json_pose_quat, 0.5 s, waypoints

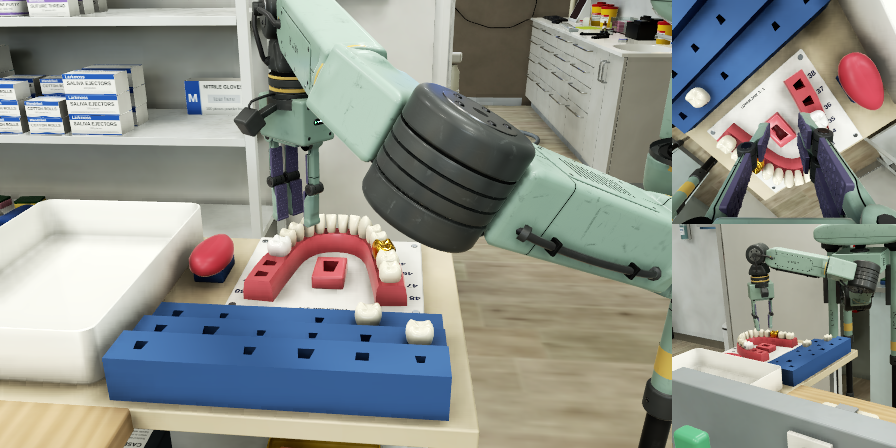R 616 -241 118, 0 -1 -100, 58 -82 1, 34. Base. Camera 684 502 402, -14 -91 -38, -99 16 -1
{"arm": {"position": [0.616, -0.241, 0.118], "rotation": [0.003, 0.953, 0.302, 0.000], "gripper": 0.034}, "base": [0.000, 0.000, 0.000]}

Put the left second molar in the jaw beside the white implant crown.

{"arm": {"position": [0.566, -0.133, 0.093], "rotation": [0.000, 1.000, 0.000, 0.000]}}
